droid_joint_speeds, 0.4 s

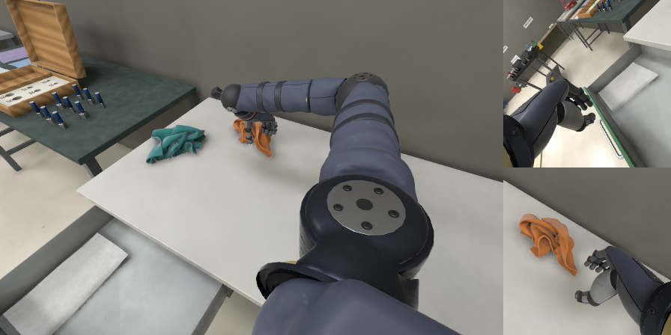R joints 82 81 -96 87 52 -89 113, 433 -651 926, -1 -5 -100, -19 -98 5, 56, tips 15 11 124, 21 82 125, 4 83 126, -13 83 122, -28 85 109. L joints 57 41 -62 120 34 -84 59, 531 122 962, 9 -1 -100, -99 13 -9, 13, tips 15 -33 124, 21 -60 125, 4 -61 125, -12 -61 122, -28 -63 109. Torso joints 706. Base. Head -58 44. Camera 94 -70 1421, 38 -61 -70, -85 -53 0

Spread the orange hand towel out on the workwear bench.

[-0.23, -0.22, -0.03, -0.63, 0.15, 0.21, 0.13, 0.41, 0.000, 0.000, 0.000, 0.000, 0.000, 0.000, 0.000, 0.000, 0.000, 0.000, 0.000, 0.000, 0.000, 0.000, 0.000, 0.00, 0.01, 0.00, 0.01, 0.00, 0.00, 0.00, 0.87, 0.000, 0.000, 0.000, 0.000, 0.000, 0.000, 0.000, 0.000, 0.000, 0.000, 0.000, 0.000, 0.000, 0.000, 0.000, 0.000, 0.000, 0.000, 0.000, 0.00, 0.00]
